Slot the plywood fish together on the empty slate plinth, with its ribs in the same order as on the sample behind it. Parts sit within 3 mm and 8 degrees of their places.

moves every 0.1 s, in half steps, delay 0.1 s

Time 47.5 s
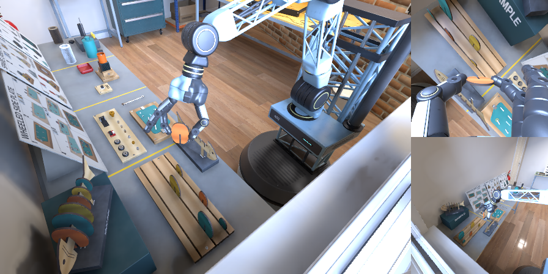C545 R486625383483592463402482500052t500461676i530598675m500536678r470595676e596536464

R555500517499434496500
R555502519502434494500
R551504518502440494500
R542506513501450496500
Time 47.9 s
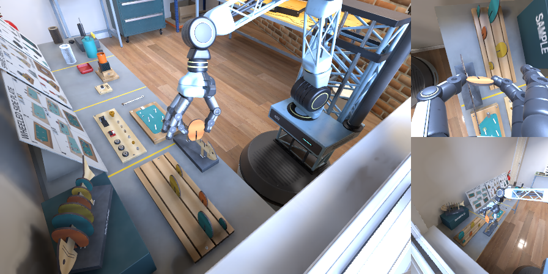C545 R499625386503592461412484455052t500461676i530596676m500536678r470595676e595536467

R528510510501466496500
R515516504501482496500
R506518502501492498500
R502514501501498498500
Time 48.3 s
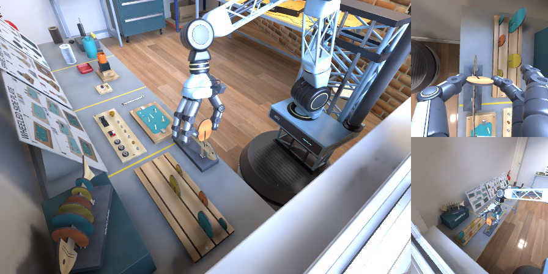C545 R503628388511592462421485440052t500461676i530596676m500536678r470595676e594536467

R500508500
hold
hold
hold
R500502500
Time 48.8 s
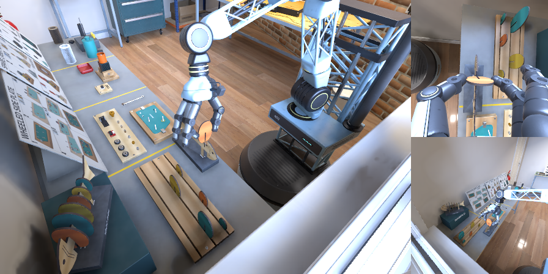C545 R503629388511592462421486440052t500461676i530596676m500536678r470595676e593536467

R501502498
R501506498502500501500
R501508498
R500510500
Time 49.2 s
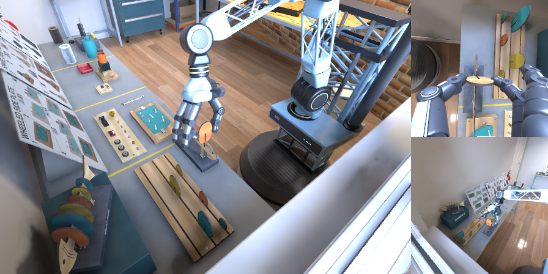C545 R503630388511592463421486440052t500461676i530596676m500536678r470595676e593537467

R500512500
R500512500
R500510500
R502510501
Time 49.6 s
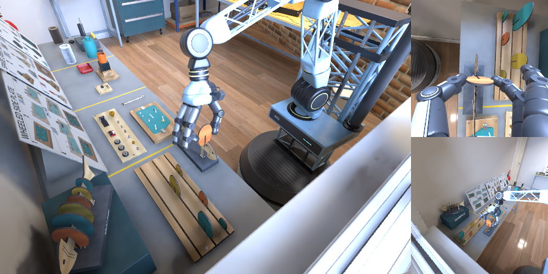C545 R503632387511592463421486440052t500461676i530596676m500536678r470595676e592537466

R500512500
R500512500
R500510500
R500510500
